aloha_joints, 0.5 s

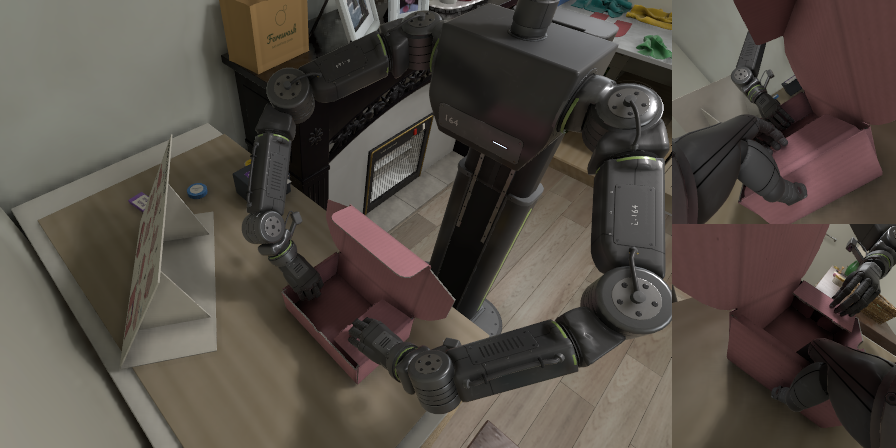R joints 74 29 -113 68 131 -51 -72, 484 -116 29, -22 -8 -97, -4 100 -7, 4, tips 12 31 104, 18 48 105, 3 48 104, -12 47 102, -23 48 92. L joints 61 37 -86 69 133 -58 -80, 502 97 84, -18 -29 -94, -4 96 -29, 54, tips 13 -7 104, 17 -72 105, 4 -75 105, -11 -73 102, -23 -74 92. Torso joints 774. Base. Camera 824 305 824, -48 -49 -73, -73 69 2
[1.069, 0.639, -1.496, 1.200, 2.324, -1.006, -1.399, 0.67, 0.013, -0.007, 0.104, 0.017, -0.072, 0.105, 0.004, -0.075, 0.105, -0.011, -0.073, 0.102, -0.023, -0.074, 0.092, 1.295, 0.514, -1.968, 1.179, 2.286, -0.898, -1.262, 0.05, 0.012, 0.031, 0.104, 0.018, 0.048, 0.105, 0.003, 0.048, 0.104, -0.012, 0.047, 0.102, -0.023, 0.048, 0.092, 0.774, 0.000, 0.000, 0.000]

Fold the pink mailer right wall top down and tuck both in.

[1.079, 0.632, -1.502, 1.183, 2.317, -1.031, -1.391, 0.14, 0.015, -0.039, 0.097, 0.017, -0.053, 0.103, 0.004, -0.064, 0.104, -0.010, -0.065, 0.102, -0.023, -0.067, 0.092, 1.286, 0.505, -1.965, 1.160, 2.295, -0.913, -1.268, 0.00, 0.015, 0.058, 0.090, 0.017, 0.037, 0.100, 0.004, 0.046, 0.103, -0.010, 0.044, 0.101, -0.023, 0.048, 0.091, 0.773, 0.000, 0.000, 0.001]
